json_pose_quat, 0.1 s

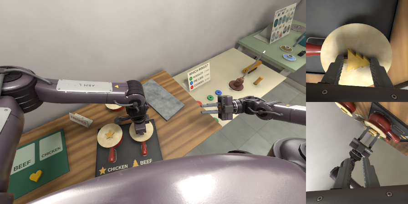R 360 -323 186, 23 96 -16, -74 7 -66, 19. L 373 -11 87, 0 0 -100, 100 -3 0, 46. Base. Camera 125 -19 688, 55 -12 -83, -22 -97 0
{"right": {"position": [0.360, -0.323, 0.186], "rotation": [0.620, -0.656, 0.386, 0.192], "gripper": 0.019}, "left": {"position": [0.373, -0.011, 0.087], "rotation": [0.001, 0.718, 0.696, 0.002], "gripper": 0.046}, "base": [0.000, 0.000, 0.000]}

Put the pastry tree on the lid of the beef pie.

{"right": {"rotation": [0.619, -0.656, 0.386, 0.192]}, "left": {"rotation": [0.002, 0.718, 0.696, 0.002], "gripper": 0.063}}
